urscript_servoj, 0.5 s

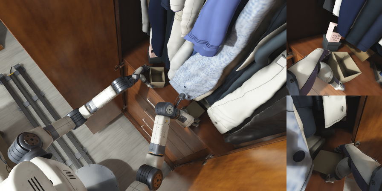R joints 63 -4 -44 52 -14 -95 129, 773 -108 1143, 63 2 -77, 4 -100 1, 86, tips 15 -7 124, 24 96 125, 8 93 125, -10 40 66, -21 39 60. L joints 36 13 -12 89 7 -59 83, 755 199 1164, 63 -57 -53, -67 -74 1, 96, tips 15 15 122, 21 -107 124, 4 -110 123, -13 -109 121, -28 -106 101. Torso joints 861. Base. Camera 305 -137 2224, 29 25 -92, 75 -66 6
servoj([1.1004, -0.0614, -0.7756, 0.9153, -0.2383, -1.6599, 2.2594]) # right
rq_move(25) # right
set_thumb([0.015, -0.007, 0.124]) # right
set_index([0.024, 0.096, 0.125]) # right
set_middle([0.008, 0.093, 0.125]) # right
set_ring([-0.010, 0.040, 0.066]) # right
set_little([-0.021, 0.039, 0.060]) # right
servoj([0.6296, 0.2203, -0.2045, 1.5529, 0.1162, -1.0248, 1.4408]) # left
rq_move(0) # left
set_thumb([0.015, 0.015, 0.122]) # left
set_index([0.021, -0.107, 0.124]) # left
set_middle([0.004, -0.110, 0.123]) # left
set_ring([-0.013, -0.109, 0.121]) # left
set_little([-0.028, -0.106, 0.101]) # left
set_torso([0.861])
set_base([0.000, 0.000, 0.0000])

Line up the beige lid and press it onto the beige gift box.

servoj([1.1175, -0.0425, -0.8106, 0.9567, -0.1842, -1.6982, 2.2632]) # right
rq_move(75) # right
set_thumb([0.015, 0.000, 0.125]) # right
set_index([0.024, 0.094, 0.125]) # right
set_middle([0.007, 0.091, 0.125]) # right
set_ring([-0.010, 0.040, 0.063]) # right
set_little([-0.020, 0.039, 0.057]) # right
servoj([0.6289, 0.2154, -0.2030, 1.5564, 0.1036, -1.0302, 1.4475]) # left
rq_move(1) # left
set_index([0.021, -0.105, 0.125]) # left
set_middle([0.004, -0.109, 0.124]) # left
set_ring([-0.013, -0.102, 0.121]) # left
set_little([-0.028, -0.102, 0.104]) # left
set_torso([0.860])
